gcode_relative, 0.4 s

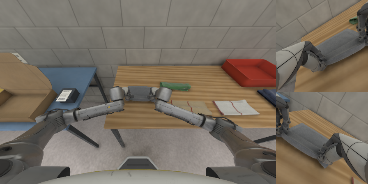R 593 -103 42, 5 14 -99, 100 2 6, 0, tips 17 42 134, 25 55 136, 6 56 134, -12 50 130. L 597 76 40, 5 -15 -99, -100 4 -5, 0, tips 18 -47 132, 26 -61 137, 7 -62 135, -12 -55 132. Base. Head 0 49. Camera 133 0 643, 66 0 -75, 0 -100 0

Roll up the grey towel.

T1 G91 G1 X-7.0 Y-0.9 Z10.3 A-0.2 B14.6 C2.1 S0.3
T1 M100 (ring) -0.2 -1.0 0.3
T2 G91 G1 X-8.6 Y0.6 Z11.0 A0.3 B14.5 C-1.7 S0.6
T2 M100 (thumb) 0.4 -1.1 -0.3
T2 M100 (middle) -0.6 1.4 -0.5
